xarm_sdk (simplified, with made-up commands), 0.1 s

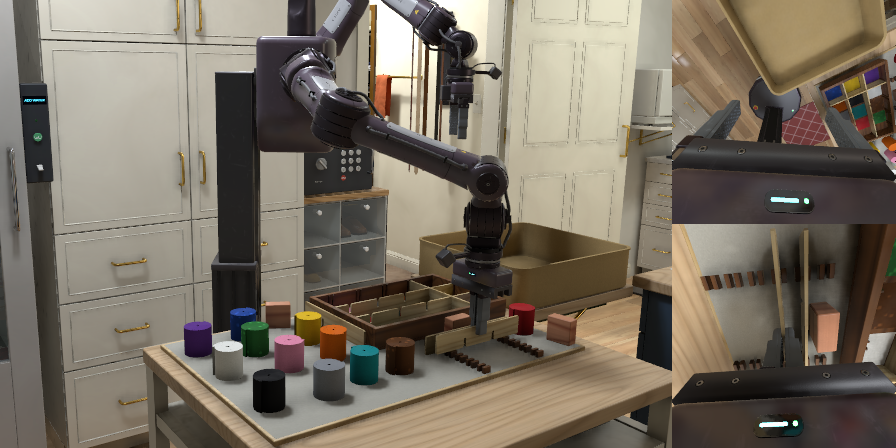R 403 -565 52, 0 0 -100, -54 84 1, 3. L 441 -55 373, 0 0 -100, 0 -100 0, 110. Base. Camera 108 -1868 523, 2 98 -21, 100 -2 1
right.set_servo_cartesian([403.4, -565.5, 52.3, 179.6, -0.1, -147.1])
right.set_gripper_position(23)
left.set_servo_cartesian([441.3, -55.5, 373.1, -179.8, 0.2, 0.0])
left.set_gripper_position(850)
base.move(0.0, 0.0, 0.0)

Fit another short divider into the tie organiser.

right.set_servo_cartesian([402.8, -563.3, 88.4, 179.6, 0.0, -146.8])
right.set_gripper_position(0)
left.set_servo_cartesian([440.9, -55.2, 373.2, -179.9, 0.1, 0.0])
base.move(0.0, 0.1, 0.0)
